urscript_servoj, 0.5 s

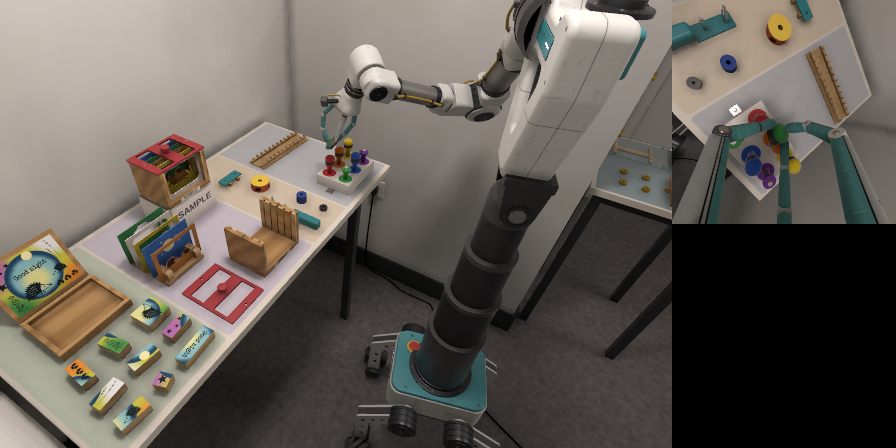R joints 2 40 -19 126 19 -97 111, 482 -354 943, 36 -17 -92, 16 -96 24, 22, tips 0 -21 203, 8 4 199, -19 12 203. Torso joints 513. Base. Camera 216 709 1595, 16 -72 -68, -97 -25 4
servoj([0.0318, 0.6986, -0.3354, 2.2077, 0.3333, -1.6894, 1.9435])
rq_move(223)
set_thumb([0.000, -0.021, 0.203])
set_index([0.008, 0.004, 0.199])
set_middle([-0.019, 0.012, 0.203])
set_torso([0.513])
set_base([0.000, 0.000, 0.0000])

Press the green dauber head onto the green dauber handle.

servoj([0.1310, 0.5299, -0.5718, 1.8261, -0.2257, -1.3437, 2.1944])
rq_move(244)
set_thumb([0.000, -0.012, 0.201])
set_index([0.003, -0.001, 0.197])
set_middle([-0.011, 0.005, 0.200])
set_base([0.000, 0.000, -0.0002])
